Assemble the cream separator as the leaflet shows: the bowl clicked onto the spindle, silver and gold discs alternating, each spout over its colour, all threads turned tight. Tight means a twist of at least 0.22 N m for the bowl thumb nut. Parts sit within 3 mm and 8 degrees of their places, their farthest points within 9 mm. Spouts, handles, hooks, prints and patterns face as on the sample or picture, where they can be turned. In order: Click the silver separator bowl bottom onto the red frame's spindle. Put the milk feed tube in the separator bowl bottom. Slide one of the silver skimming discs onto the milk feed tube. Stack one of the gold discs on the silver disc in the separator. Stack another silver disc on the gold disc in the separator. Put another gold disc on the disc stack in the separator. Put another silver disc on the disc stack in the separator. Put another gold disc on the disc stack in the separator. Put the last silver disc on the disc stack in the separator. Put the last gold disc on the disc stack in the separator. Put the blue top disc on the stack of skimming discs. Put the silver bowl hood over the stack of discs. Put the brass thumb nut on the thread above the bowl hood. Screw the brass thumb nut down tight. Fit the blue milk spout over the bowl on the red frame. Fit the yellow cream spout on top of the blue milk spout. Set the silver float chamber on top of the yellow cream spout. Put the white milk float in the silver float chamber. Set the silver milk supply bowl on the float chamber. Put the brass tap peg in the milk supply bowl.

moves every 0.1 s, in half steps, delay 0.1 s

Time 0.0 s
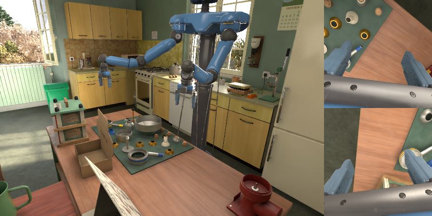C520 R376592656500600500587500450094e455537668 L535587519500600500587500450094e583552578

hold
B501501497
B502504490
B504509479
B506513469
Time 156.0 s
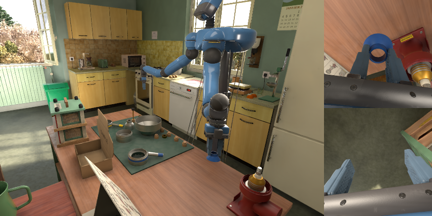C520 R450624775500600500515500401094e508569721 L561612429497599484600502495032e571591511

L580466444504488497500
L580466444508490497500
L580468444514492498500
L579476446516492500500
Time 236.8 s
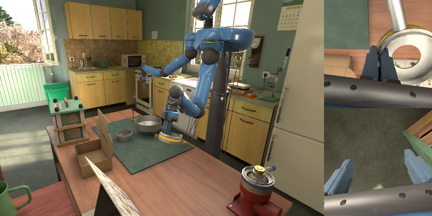C520 R449623777500600500514500401094e507569724 L506614478477595479549493413008e559604542

B497505500
hold
hold
hold
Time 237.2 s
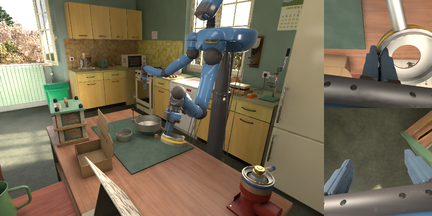C520 R451624775500600500514500401094e510569721 L507614476477595479549493413008e561604539

hold
hold
hold
hold
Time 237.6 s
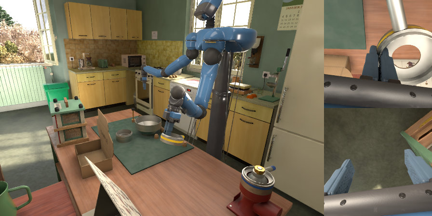C520 R451624775500600500514500401094e510569721 L507614476477595479549493413008e561604540

hold
hold
L518494482500494500500
L539490461498488500500
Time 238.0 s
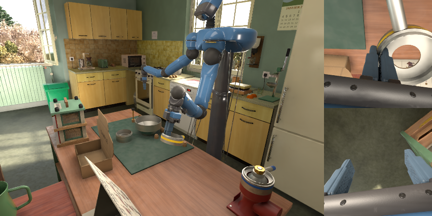C520 R451624775500600500514500401094e510569721 L508614475477595479549493413008e562604539

L558488441498482502500
L570486428498476502500
L574482423498472500500
L574482423500468500500
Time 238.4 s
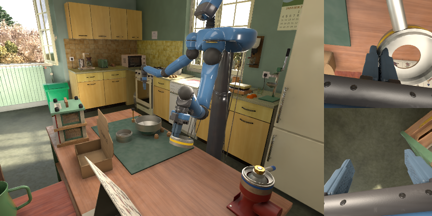C520 R451624775500600500514500401094e510569721 L519611464479595475560493420008e564603534

L572484426500466500500
L569484432500464500500
L567484436502464500500
L564486438504464502500
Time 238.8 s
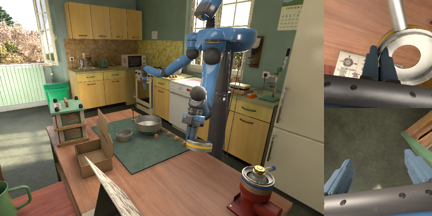C520 R451624775500600500514500401094e510569721 L535608447485595471578493438008e566599525

L560486441506464503500
L560486443506464503500
L560486441506466503500
L562486439508466503500
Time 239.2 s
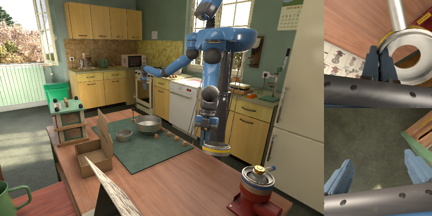C520 R451624775500600500514500401094e510569721 L551605432492596472594498465008e570592512

L564486440512466503500
L564486438516468504500
L564490440520472503500
L564492444522474501500
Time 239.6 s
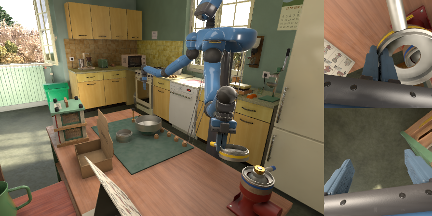C520 R451624775500600500514500401094e510569721 L565602418495598481599503490008e575581497

L559494445524478501500
L555496449522482501500
L548496458514484500500
L537496466506488501500
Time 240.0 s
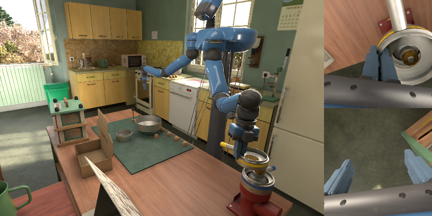C520 R451624775500600500514500401094e510569721 L577602407495600497600505506008e580566486

L521496480
hold
hold
L498500500
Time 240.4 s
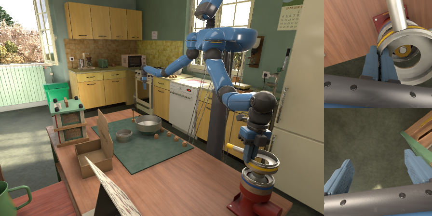C520 R451624775500600500514500401094e510569721 L582601403495600499599505511008e582559481

hold
hold
L504506501500496500500
L506516499500494500500
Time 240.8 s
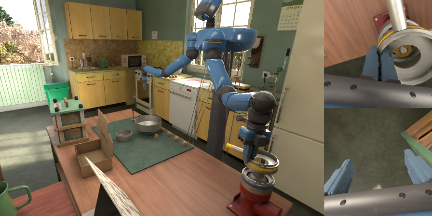C520 R451624775500600500514500401094e510569721 L582601403495600499599505511008e582558481

L504532499
L500544500
L500544500
L500532500
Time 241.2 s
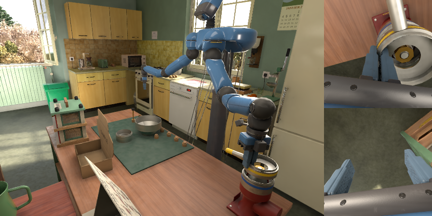C520 R451624775500600500514500401094e510569721 L582608402495600499599505514008e583560482

L500516500
hold
hold
hold
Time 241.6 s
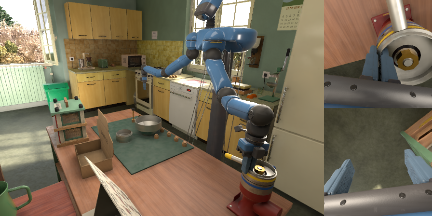C520 R451624775500600500514500401094e510569721 L582613402495600499599505514008e583561482

hold
L502502502
L502504502
L500504500
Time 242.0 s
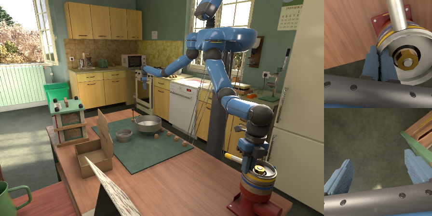C520 R451624775500600500514500401094e510569721 L582613402495600499599505514008e583561483

L500506500500498500512
hold
hold
hold
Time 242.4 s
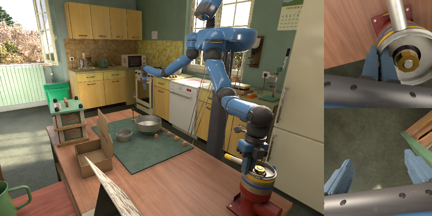C520 R451624775500600500514500401094e510569721 L582614402495600499599505514009e583561483

hold
hold
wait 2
L500472500
L498446502
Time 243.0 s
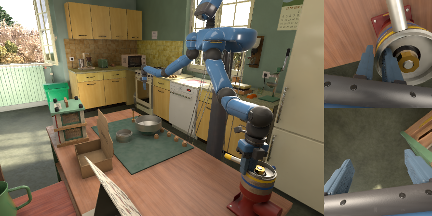C520 R451624775500600500514500401094e510569721 L582614403495600499599505515020e583561483

L491440511500502500500
L479448522500504500504
L461468533492506499500
L448488546482506500500
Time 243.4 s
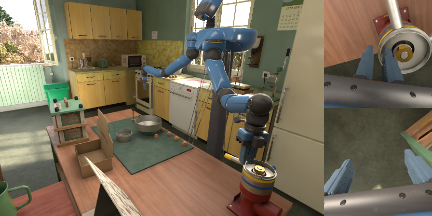C520 R451624775500600500514500401094e510569721 L579601406495600498599505513020e580566485

L438508559478508501500
L429518566478510501500
L424524571482510502500
L424526573488512502500
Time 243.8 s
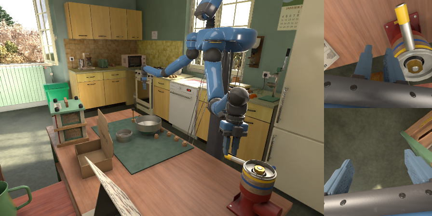C520 R451624775500600500514500401094e510569721 L564603419494598481600507505024e573585502

L424528573492512503500
L424528573494512501500
L424526573498514502500
L424526575500516502500
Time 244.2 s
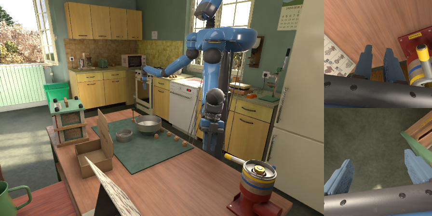C520 R451624775500600500514500401094e510569721 L547609435491597475600508495024e568596517

L424526575500516500500
L424526575502516500500
L426526575504518501500
L426526575504518499500
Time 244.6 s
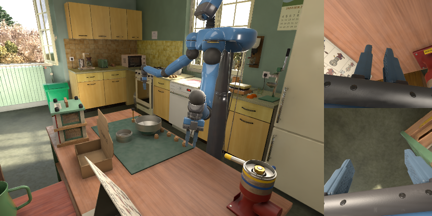C520 R451624775500600500514500401094e510569721 L532614450488597477598508484024e565600526

L426526575504518497500
L426526575506520497500
L426526577508520497500
L426526577506520497500
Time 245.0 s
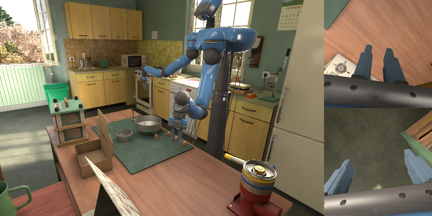C520 R451624775500600500514500401094e510569721 L516620467488598482595506471024e561603535

L428526576507518495500
L428526576507518495500
L428526577509518493500
L428526576509518491500
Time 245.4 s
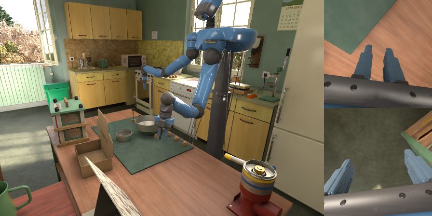C520 R451624775500600500514500401094e510569721 L499626484490599488590504457024e557603541

L428524576507518491500
L430524576507516491500
L430524576507514489500
L428524576507514489500
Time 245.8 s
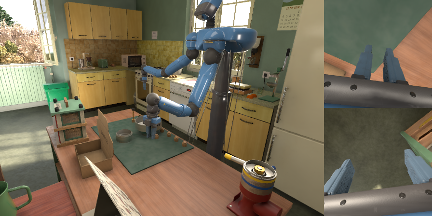C520 R451624775500600500514500401094e510569721 L481633503498600496583500445024e546600544

L428526576505514493500
L428524576502512498500
L426524575500512500500
L426524573500512500500
